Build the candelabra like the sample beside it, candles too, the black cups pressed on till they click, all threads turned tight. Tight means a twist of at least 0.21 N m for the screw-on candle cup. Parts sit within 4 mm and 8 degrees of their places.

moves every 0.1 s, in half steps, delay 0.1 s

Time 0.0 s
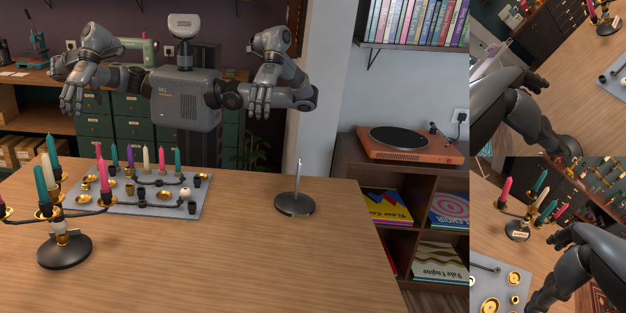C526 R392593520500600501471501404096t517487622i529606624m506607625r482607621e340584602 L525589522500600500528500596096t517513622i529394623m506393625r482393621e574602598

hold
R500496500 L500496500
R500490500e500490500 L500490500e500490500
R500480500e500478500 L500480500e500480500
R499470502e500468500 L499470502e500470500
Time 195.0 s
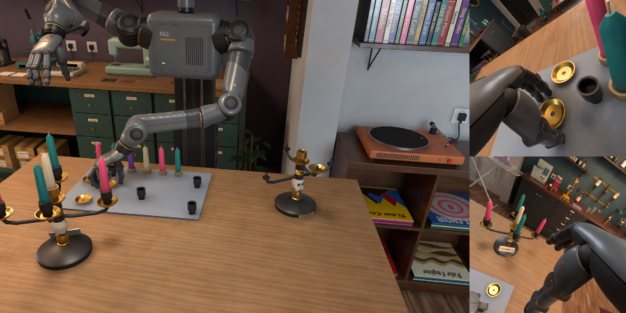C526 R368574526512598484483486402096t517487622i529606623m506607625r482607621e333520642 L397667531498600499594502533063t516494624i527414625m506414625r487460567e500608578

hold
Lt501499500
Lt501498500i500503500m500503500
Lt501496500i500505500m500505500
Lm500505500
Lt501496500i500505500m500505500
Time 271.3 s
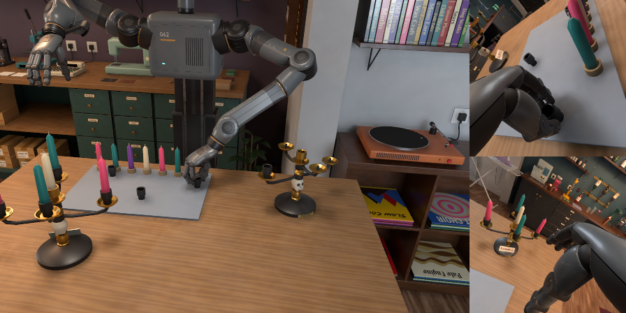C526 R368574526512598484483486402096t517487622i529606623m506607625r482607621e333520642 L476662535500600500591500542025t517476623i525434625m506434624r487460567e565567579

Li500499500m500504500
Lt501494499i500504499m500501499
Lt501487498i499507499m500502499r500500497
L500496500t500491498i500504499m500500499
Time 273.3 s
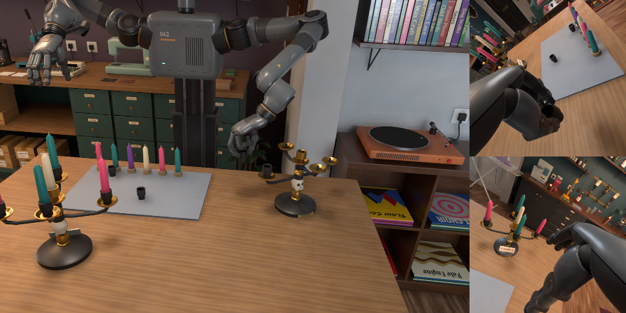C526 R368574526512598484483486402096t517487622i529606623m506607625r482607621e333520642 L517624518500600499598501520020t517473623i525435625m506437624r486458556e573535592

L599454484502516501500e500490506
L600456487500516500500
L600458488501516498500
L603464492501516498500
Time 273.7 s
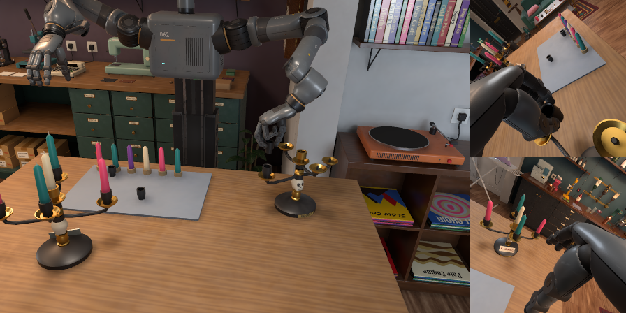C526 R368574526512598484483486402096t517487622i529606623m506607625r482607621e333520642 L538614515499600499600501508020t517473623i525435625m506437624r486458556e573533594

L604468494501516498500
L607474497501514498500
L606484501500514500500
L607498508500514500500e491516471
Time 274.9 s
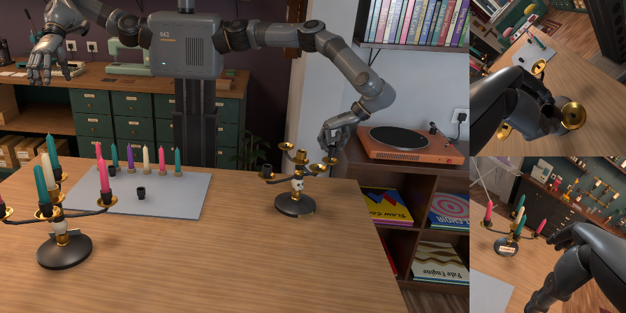C526 R368574526512598484483486402096t517487622i529606623m506607625r482607621e333520642 L588621524500600500598500482020t517473623i525435625m506437624r486458556e571543587

hold
L502502513503500503500
L505506523504500506500t502475492i499514495m500512495r500500501
L506512519t504463484i498521492m500517491
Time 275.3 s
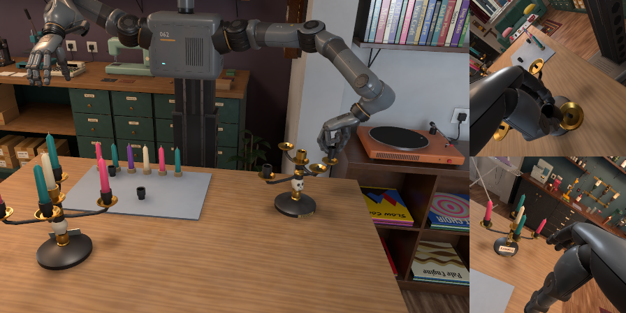C526 R368574526512598484483486402096t517487622i529606623m506607625r482607621e333520642 L588622525499600501598501482020t517473623i525435625m506437624r486458556e571544587

L502518511m500518491
L501520504t505463483i498521492
L497522501r500499499
L498522499t505463484
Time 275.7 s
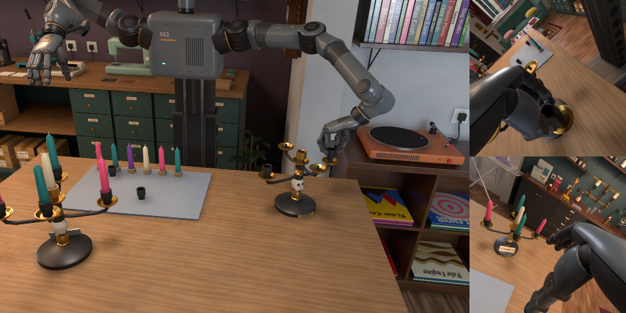C526 R368574526512598484483486402096t517487622i529606623m506607625r482607621e333520642 L589625528498600502598503482019t516472623i525436624m506437624r487458557e572545587

L498520499
L496522499
L496526499502500501500
L499530497
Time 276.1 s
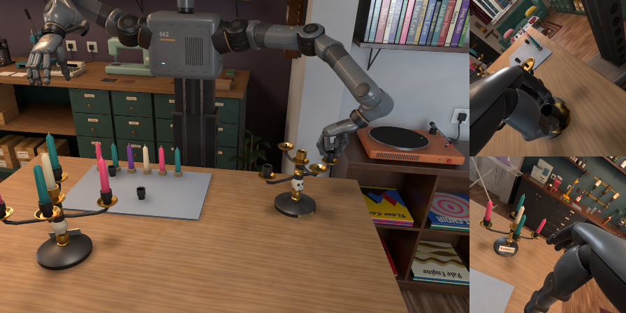C526 R368573526512598484483486403096t517487622i529606623m506607625r482607621e333520642 L589628528498600501598502483018t516472623i525436624m506438623r486457556e571547586

L499532497
L499532497
hold
hold
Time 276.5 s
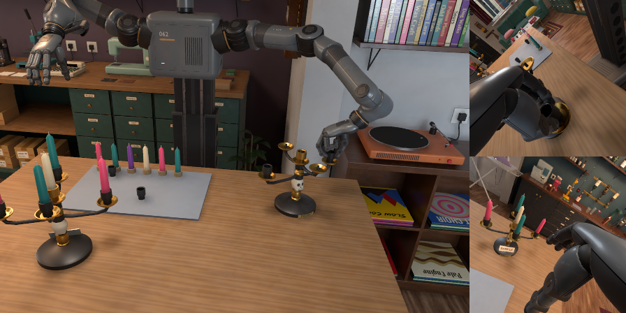C526 R368574527512598484483486403096t517487622i529606623m506607625r482607621e333520642 L588629528498600501599503483019t515473623i525438624m506439622r486457556e571548586

L501518498
L501506498
L501498498e500490500
L501492498
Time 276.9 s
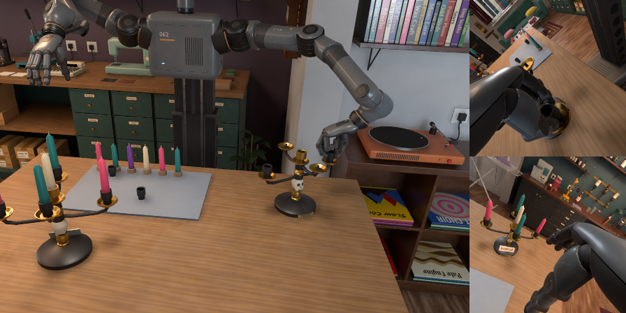C526 R368574526512598484483486402096t517487622i529606623m506607625r482607621e333520642 L588628528497600502598503483019t515473623i525437624m506439623r486457556e571547586

L501492498
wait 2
Lt503479494i499510497m500509497
L499496497t500499500i500501500m500501500
L499494497t500501500i500499500m500499500
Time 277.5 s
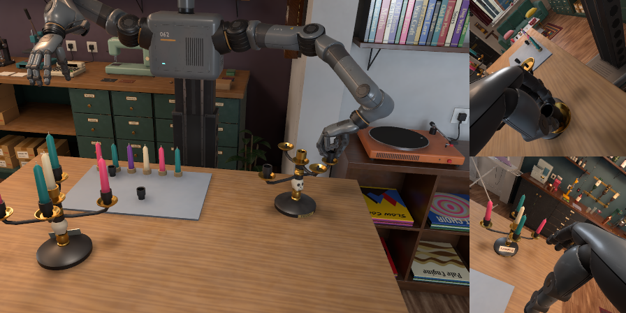C526 R368573526511598484483486402096t517487622i529606623m506607625r482607621e333520642 L589628528497600503598503482019t515473623i525437625m506438623r486457556e571546586

L501492498t500501500i500499500m500498500
L498480493t500501499i500498499m500498499
L497468484500498500500t500502499i500498499m500498499
L489452471500492500500t501507500i501492500m500491501r500502504
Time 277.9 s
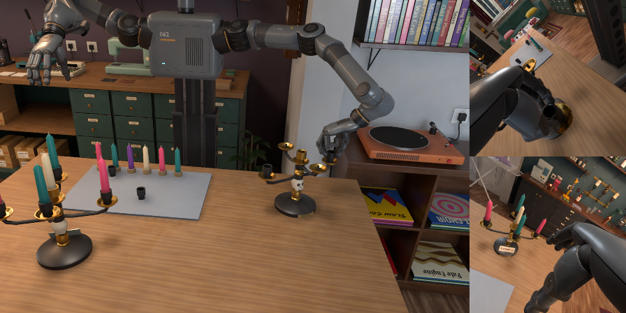C526 R368574526512598484483486402096t517487622i529606623m506607625r482607621e333520642 L588626528497600502598503483025t515476623i525434625m506436623r486457556e571545586

L477444458499484497500i501491500m500490501r500503506
L455442452499476497500t501504500i501494500r500502507
L432448453499472497500t501501500i500498500r500501506
L415470466499470497500
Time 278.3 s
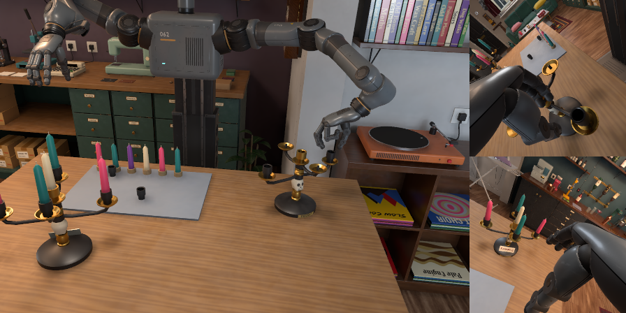C526 R368574526512598484483486402096t517487622i529606623m506607625r482607621e333520642 L583615519498600501600502494040t516482623i526425624m506426624r487460562e571541587

L409496481498470499500r500500502e513472536
L422524494500472500500t500499500r500500501e508480524
L441544498500478500500r500500501
L468550501498486499500
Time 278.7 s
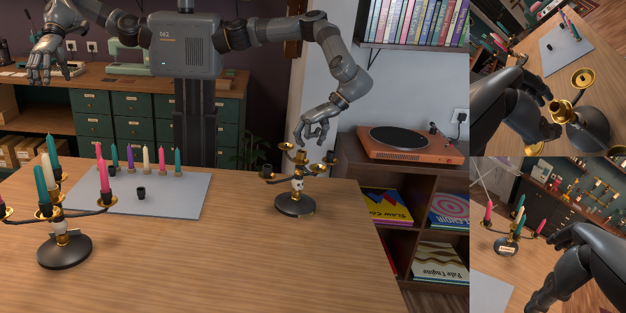C526 R368574526512598484483486402096t517487622i529606623m506607625r482607621e333520642 L565613514500600501599500516040t517482623i526425624m506425624r487460566e573535593

L489542502500492500500
L497524501500496500500
hold
hold
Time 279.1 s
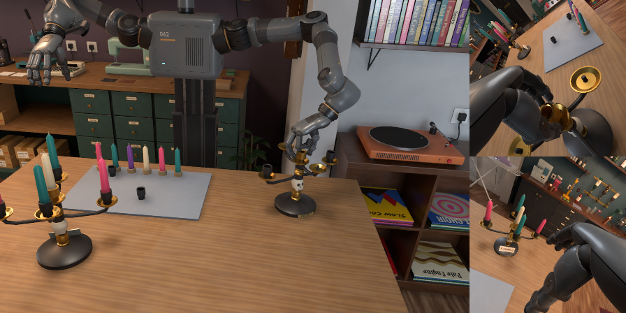C526 R368574526512598484483486402096t517487622i529606623m506607625r482607621e333520642 L561622514500600501597500523040t517481623i526425624m506425624r487460567e574536593

hold
Lt500498500i500502500m500502500
L501498498t500496500i500504500m500504500
Lt500496500i500504500
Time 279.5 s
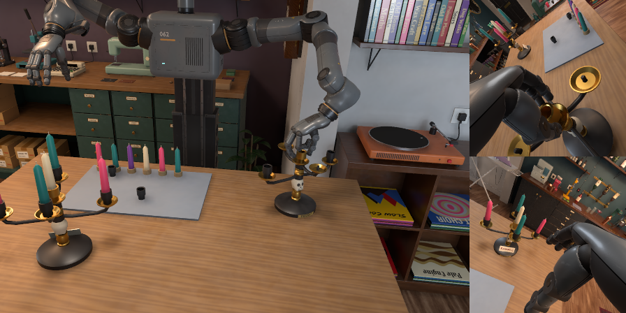C526 R368574526512598484483486402096t517487622i529606623m506607625r482607621e333520642 L561622514500600500597500523039t517481623i526425624m506426624r487460567e574536594

L500500500t500496500i500504500m500504500
Lt500497500i500504500m500504500
Lt500497500i500504500m500504500
L500500500500506500500t500500501i500504500m500504500
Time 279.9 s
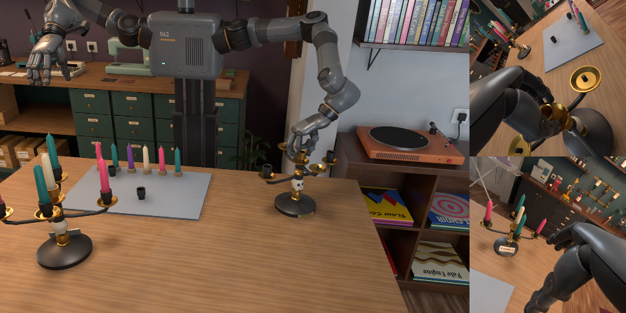C526 R368574526512598484483486402096t517487622i529606623m506607625r482607621e333520642 L561621514500600500597500523028t517477623i525431624m506432624r487460567e574536594

L498500499499516502500t500502500i500504500m500499500
L498502499500524500500i500504500
L500502500500530500500t500492498i500502499m500503499
L503500499500532500500t501480496i500507498m500509498r500500497
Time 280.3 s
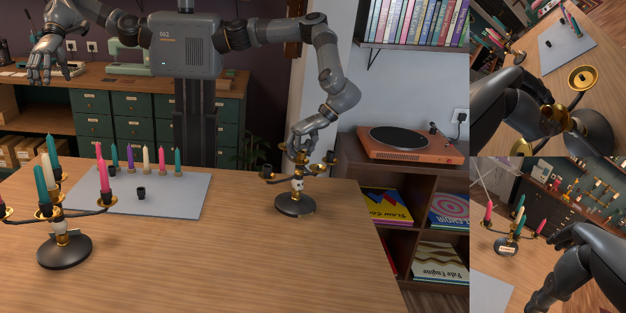C526 R368574526512598484483486402096t517487622i529606623m506607625r482607621e333520642 L561622514500600500599500513028t517478624i525435625m506432624r487460567e573538591

L501500498500532500500
L498500499498530499500t501480495i499509497m500509497r500500497
L498500499500528500500t500478493i499511496m500510496r500500497
L498500499500518500500t500474491i499513496m500512495r500500497
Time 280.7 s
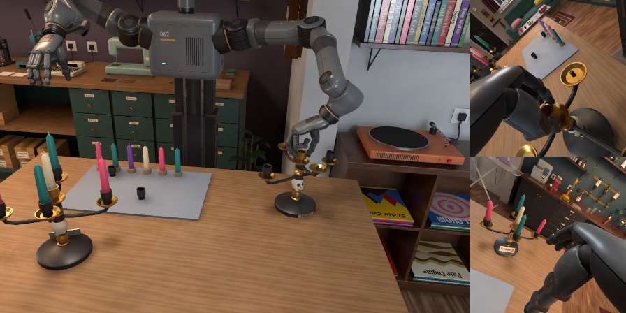C526 R369574526511598484483486402096t517487622i529606623m506607625r482607621e333520642 L561622514500600500599500490023t519474624i525435624m506434624r487460564e571540586

Lt500471489i499515495m500513494r500500497
Lt500468488i499516495m500514494r500500497
Lt500467487i499517494m500515494
L497500501500502500500r500499498
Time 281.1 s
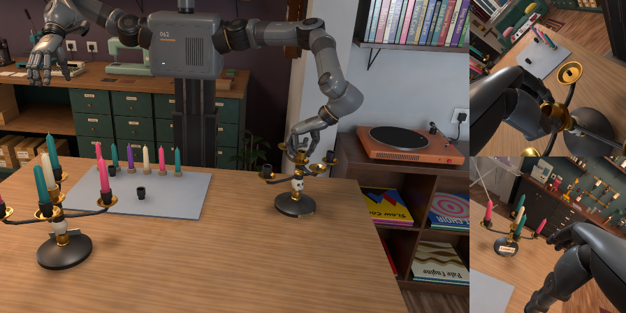C526 R368574526511598484483486402096t517487622i529606623m506607625r482607621e333520642 L561622513500600500598500482022t520473623i525435624m506435624r487460559e570541584

L497500501500510500500t499467487m500515493r500499498
L497500501500520500500
L497500501500524500500
L497500501500524500500r500499499
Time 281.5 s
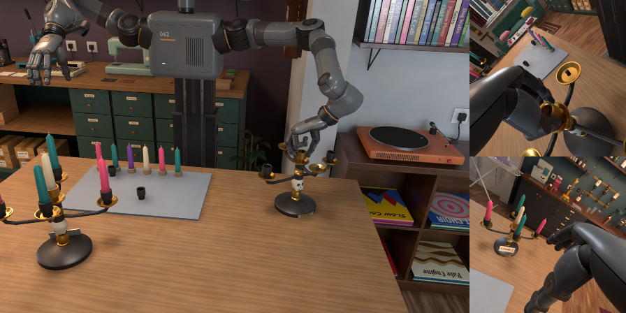C526 R368574526512598484483486402096t517487622i529606623m506607625r482607621e333520642 L561622513500600500597500476022t520473623i525435624m506435624r487459557e569542583

L499500502500516500500
hold
hold
L499498502500500500500t497467487m500514494r500499500
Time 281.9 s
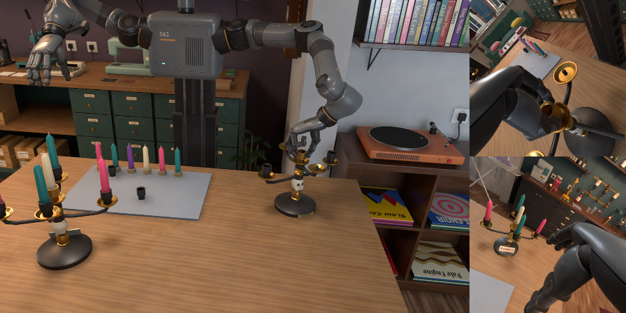C526 R368574526512598484483486402096t517487622i529606623m506607625r482607621e333520642 L561622513500600500594500466022t520473623i525435624m506435623r486458556e568543581

hold
hold
hold
hold
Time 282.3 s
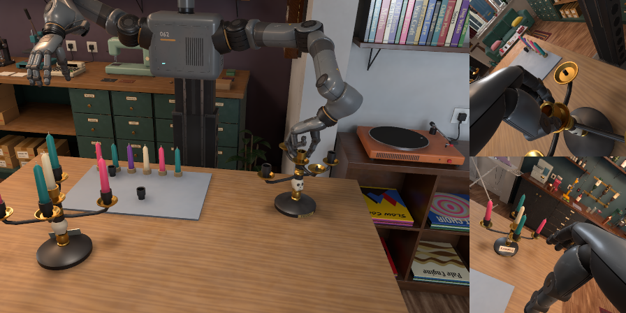C526 R368574526512598484483486402096t517487622i529606623m506607625r482607621e333520642 L561622513500600500594500467022t519473623i525435624m506435624r486457556e568543581

L500500500500504500500
L500500500500506500500t497467487
L499500502500506500500
hold
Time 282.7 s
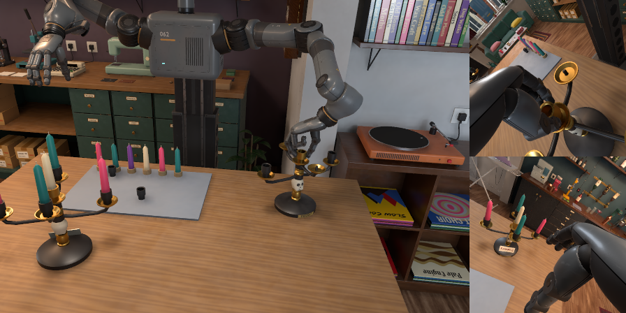C526 R368574526512598484483486402096t517487622i529606623m506607625r482607621e333520642 L561622513500600500594500465022t519473623i525435624m506435624r486457556e568543581

hold
hold
L499498502500486500500
L499498502500470500500t496467486
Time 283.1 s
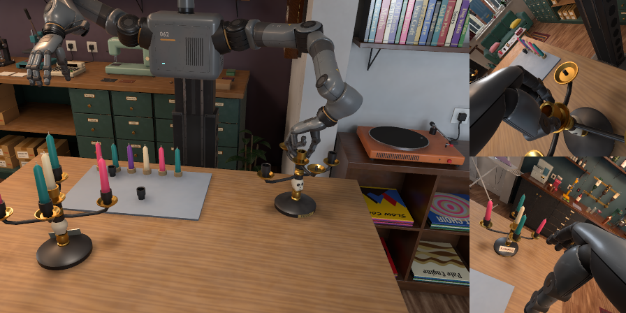C526 R368574526512598484483486402096t517487622i529606623m506607625r482607621e333520642 L561622513500600500594500465022t519473623i525435624m506435624r486457556e568543581

L497500501500464500500
L498498499500466500500
L497498497500480500500t502468488m500517493
L497498497
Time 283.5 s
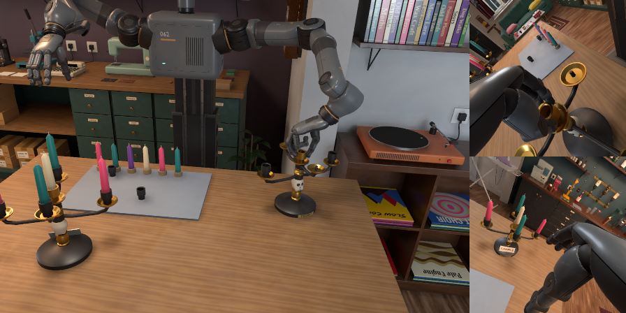C526 R369573526512598484483486402096t517487622i529606623m506607625r482607621e333520642 L562622514500600500599500489022t512473623i525436624m506433624r486457556e571541586

Lt506468488i499515495
L498498495
L498498495498500499500
L499498497498492499500t507467487
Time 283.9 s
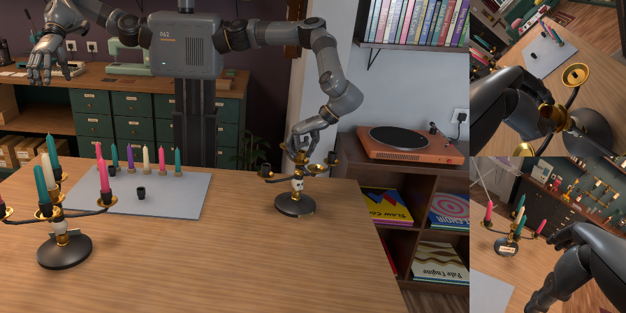C526 R369574526512598484483486402096t517487622i529606623m506607625r482607621e333520642 L562622514500600500600500492022t512473623i525436624m506434624r486457556e571541587

L498498499498484499500
L500498500500480500500
L500498500500480500500
Lt510467487m500518492
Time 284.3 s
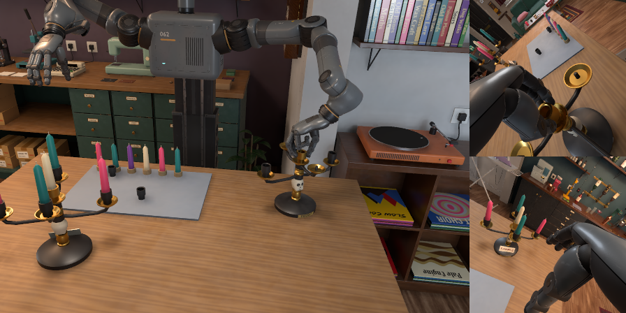C526 R368574526512598484483486402096t517487622i529606623m506607625r482607621e333520642 L561622514500600500600500504022t510473623i525437624m506433624r486457556e573539591

hold
L501498498500498500500t512467487
hold
Lt513466487
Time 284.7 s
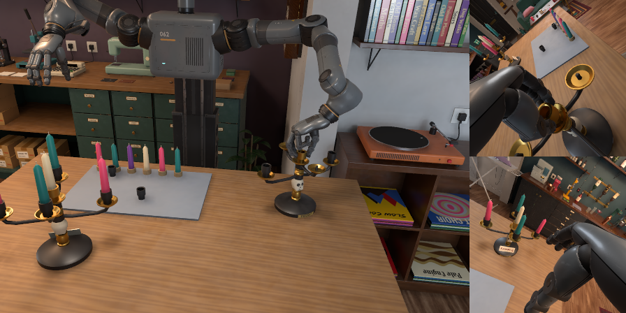C526 R368574526512598484483486402096t517487622i529606623m506607625r482607621e333520642 L561622514500600500600500506022t510474623i525437624m506433624r486457556e573539591

hold
hold
hold
Lt513466487
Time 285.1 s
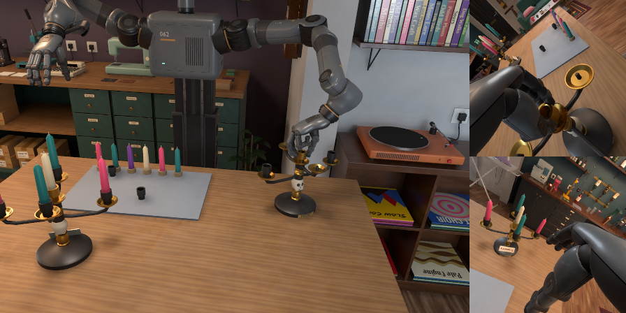C526 R368574526512598484483486402096t517487622i529606623m506607625r482607621e333520642 L561622514500600500600500506022t511474623i525437624m506433624r486457556e573539591

hold
hold
Lt513466486
hold
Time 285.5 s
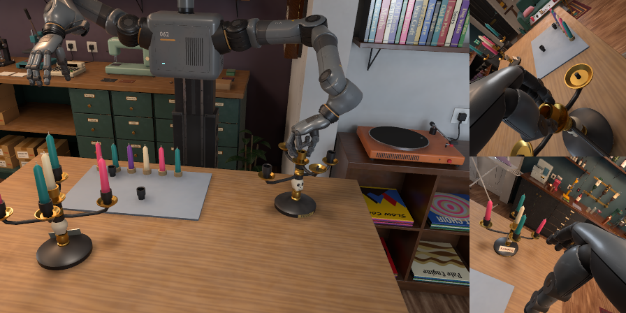C526 R368574526512598484483486402096t517487622i529606623m506607625r482607621e333520642 L561622514500600500600500506022t513474623i525437624m506434624r486457556e573539591

hold
hold
L501498503500500500500
L501498504500510500500
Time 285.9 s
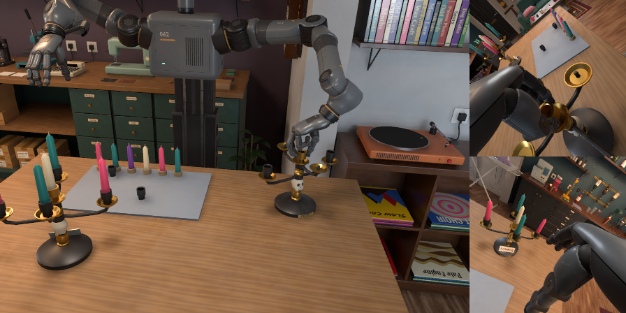C526 R368574526512598484483486402096t517487622i529606623m506607625r482607621e333520642 L561622514500600500600500507022t517473623i525435624m506434624r486457556e573539591

L501498504500520500500
L501500504500526500500
L500500506500526500500t507467487i498517494
L502498507501524498500e490502481
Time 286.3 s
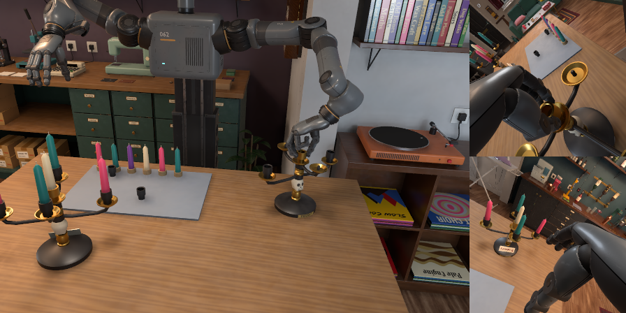C526 R368574525512598484483486402096t517487622i529606623m506607625r482607621e333520642 L561622513500600499600500491022t520473623i525435624m506435624r486457556e571541587

L501498509501520498500
L501500509500512500500t502467487m500515493
hold
hold
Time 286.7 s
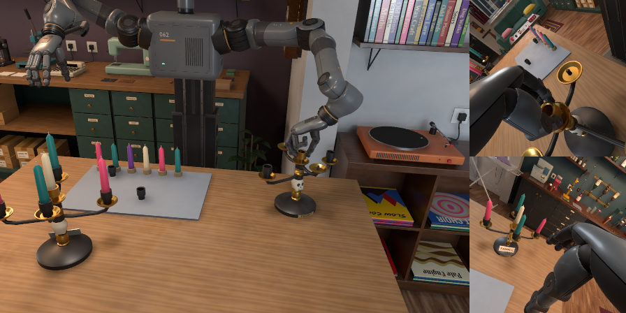C526 R368574525512598484483487402096t517487622i529606623m506607625r482607621e333520642 L561622513500600499598500480021t522473623i525435624m506436624r486457556e570542585

hold
L502498507503506499500t500467487
L501498504503510499500
L501500503500512500500
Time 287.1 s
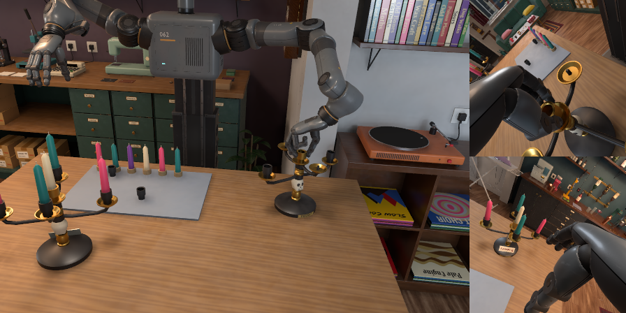C526 R368574525512598484483486402096t517487622i529606623m506607625r482607621e333520642 L561622513500600499598500478021t522473623i525435624m506436624r486457556e570542584

L501500503500512500500
Lt498468487
hold
L501500503500504500500
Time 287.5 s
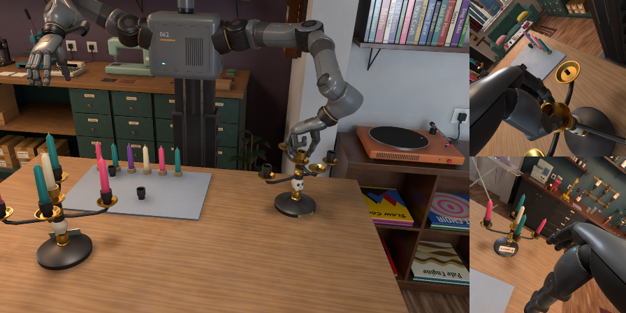C526 R368574526512598484483486402096t517487622i529606623m506607625r482607621e333520642 L561622513500600500596500473021t522473623i525434624m506436624r486457556e569543582

hold
Lt496468487
hold
hold
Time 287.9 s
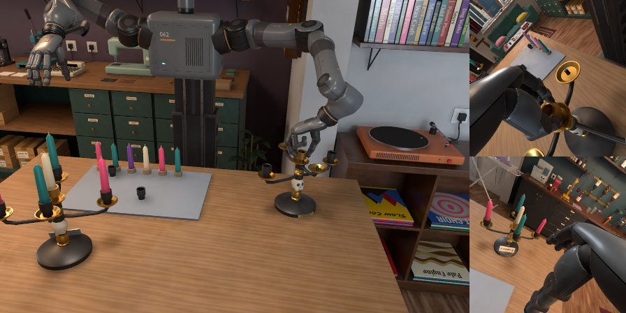C526 R368574526512598484483486402096t517487622i529606623m506607625r482607621e333520642 L561622513500600499596500472021t522473623i525434624m506436624r486457556e569543582

hold
hold
hold
Lt496468487
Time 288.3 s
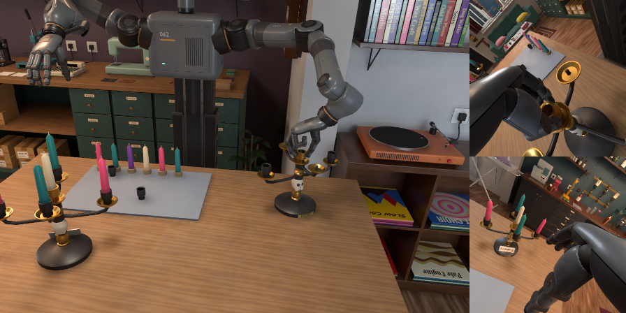C526 R368574526512598484483486402096t517487622i529606623m506607625r482607621e333520642 L561622513500600500596500472021t521473623i525434624m506436624r486457556e569543582

hold
Lt497480494i499511497m500509496
Lt500497499i500502499m500502499
Lt501501500i500499500m500499500
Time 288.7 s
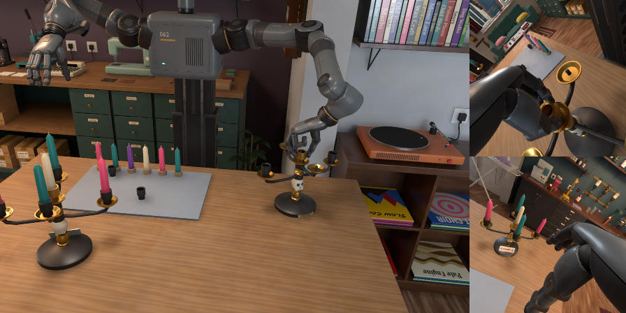C526 R368574526512598484483486402096t517487622i529606623m506607625r482607621e333520642 L561622513500600500596500472022t520473623i525434624m506435624r486457556e569543582

Lt501501500i500499500m500499500
L500492500t500501500i500498500m500498500
L497476501t499502500i500498500m500498500
L485464501500498500500t498507500i501493500m500492500r500501503
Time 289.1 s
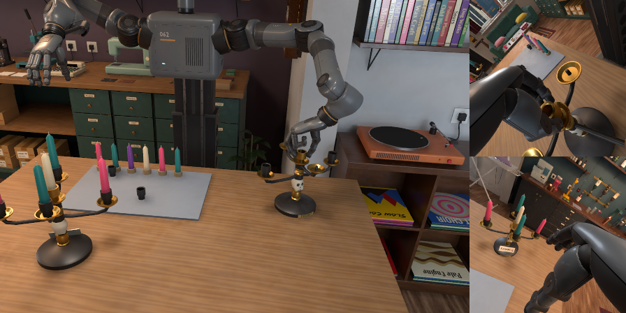C526 R368574526512598484483486402096t517487622i529606623m506607625r482607621e333520642 L561621513500600500596500471027t521476624i525432625m506433624r486457556e569542583

L458462500500496500500t497513499i501488500m500487500r500502506
L429472498500494500500t497511499r500503507
L408488497500490500500t498505500r500501506e502482507
L397504498500490500500i500499500r500500504e497484501
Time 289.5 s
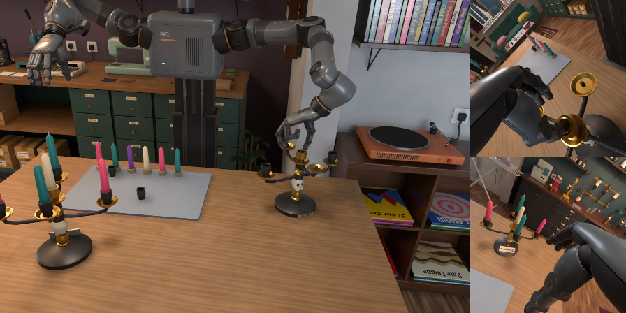C526 R368574526512598484483486402096t517487622i529606623m506607625r482607621e333520642 L553614513500600500597500474049t518487623i526421625m506421624r487459562e570539585

L395512497500488500500t499498501m500500501
L395518497502488501500
L397522498502488501500r500500501
L399524498500486500500
